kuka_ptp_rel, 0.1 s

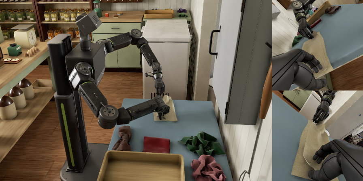R joints 55 47 -65 94 97 -53 -45, 518 -122 777, 3 14 -99, 24 96 14, 24, tips 12 20 105, 20 56 105, 5 56 105, -8 34 56, -18 33 49. L joints 103 48 -134 103 -33 20 109, 484 136 776, 4 -14 -99, -25 96 -15, 22, tips 13 -22 104, 20 -57 105, 6 -57 105, -9 -34 55, -18 -33 50. Torso joints 617. Base. Camera 561 -1469 1675, -13 87 -47, 99 13 -3

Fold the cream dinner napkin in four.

R: PTP_REL {A1 0.11, A2 0.70, A3 -0.34, A4 1.28, A5 -1.37, A6 0.08, A7 2.17}
R: GRIP(27.2)
R: SET_middle({middle_x 0.0, middle_y 1.0, middle_z 0.0})
L: PTP_REL {A1 1.12, A2 -0.26, A3 -1.39, A4 0.88, A5 -0.34, A6 -0.73, A7 0.95}
L: GRIP(27.5)
L: SET_thumb({thumb_x -0.1, thumb_y 1.5, thumb_z -0.1})
L: SET_middle({middle_x 0.0, middle_y -1.6, middle_z 0.0})
